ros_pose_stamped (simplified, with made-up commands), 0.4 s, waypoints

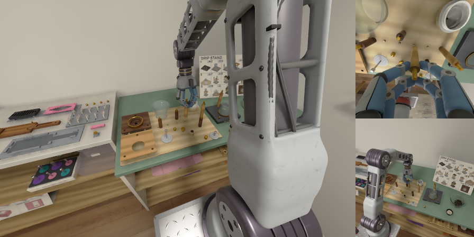R 781 -45 946, -25 -4 -97, 17 -99 0, 13, tips 18 -14 146, 18 15 146, -18 5 142, -18 -5 142. Head -18 43. Camera 315 164 1313, 70 -23 -68, -31 -95 0
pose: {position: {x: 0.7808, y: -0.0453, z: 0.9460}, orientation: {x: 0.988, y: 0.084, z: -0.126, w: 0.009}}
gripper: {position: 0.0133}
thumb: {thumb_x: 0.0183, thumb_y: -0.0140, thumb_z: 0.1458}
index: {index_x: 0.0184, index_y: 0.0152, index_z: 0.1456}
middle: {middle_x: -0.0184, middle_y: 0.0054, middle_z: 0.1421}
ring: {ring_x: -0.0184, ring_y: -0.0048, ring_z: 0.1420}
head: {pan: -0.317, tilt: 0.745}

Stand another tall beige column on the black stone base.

pose: {position: {x: 0.7689, y: -0.0901, z: 1.0229}, orientation: {x: 0.988, y: 0.084, z: -0.127, w: 0.009}}
gripper: {position: 0.0001}
thumb: {thumb_x: 0.0183, thumb_y: 0.0071, thumb_z: 0.1357}
index: {index_x: 0.0184, index_y: -0.0150, index_z: 0.1295}
middle: {middle_x: -0.0184, middle_y: -0.0141, middle_z: 0.1312}
ring: {ring_x: -0.0184, ring_y: 0.0151, ring_z: 0.1310}
head: {pan: -0.319, tilt: 0.744}
